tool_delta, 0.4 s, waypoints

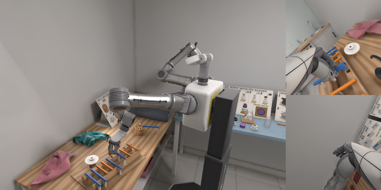R 419 239 1796, -57 -8 82, 73 42 55, 104, tips 9 -10 133, 25 112 135, 7 113 135, -11 113 131. L -181 766 961, -4 100 -5, 63 7 78, 4, tips 17 -40 134, 25 -60 136, 6 -61 135, -11 -44 64. Base. Camera 893, 0 36 93, 100 0 0

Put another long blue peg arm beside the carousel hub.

R500501500500500500500t500500500i500500500 L518583441501501518496t501487496i498508497m500505498r500499497 B500500500
